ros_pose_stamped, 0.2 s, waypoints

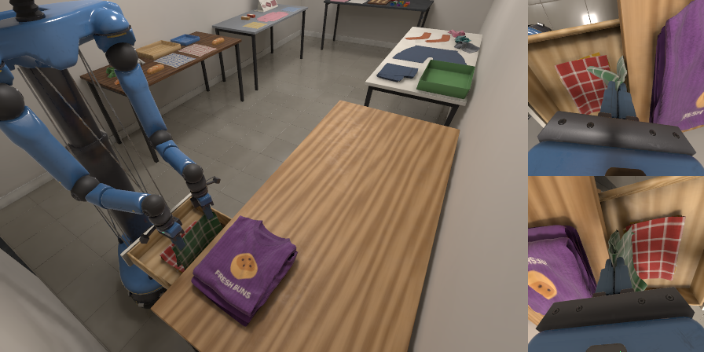R 557 -101 892, 19 4 -98, -98 -2 -19, 7. L 550 72 889, 17 -3 -99, 93 -34 17, 6. Base. Camera 1184 -384 1798, -43 59 -68, 83 56 -4
right_pose: {position: {x: 0.5572, y: -0.1011, z: 0.8916}, orientation: {x: -0.710, y: 0.697, z: -0.054, w: 0.081}}
right_gripper: {position: 0.0067}
left_pose: {position: {x: 0.5504, y: 0.0724, z: 0.8894}, orientation: {x: 0.815, y: 0.573, z: 0.060, w: 0.062}}
left_gripper: {position: 0.0062}
base: {forward: 0.0000, left: 0.0000, turn_left: 0.000}

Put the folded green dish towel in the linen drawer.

right_pose: {position: {x: 0.5615, y: -0.1021, z: 0.8752}, orientation: {x: -0.707, y: 0.698, z: -0.065, w: 0.092}}
right_gripper: {position: 0.0074}
left_pose: {position: {x: 0.5554, y: 0.0723, z: 0.8730}, orientation: {x: 0.820, y: 0.566, z: 0.064, w: 0.065}}
left_gripper: {position: 0.0050}
base: {forward: 0.0000, left: -0.0004, turn_left: 0.000}
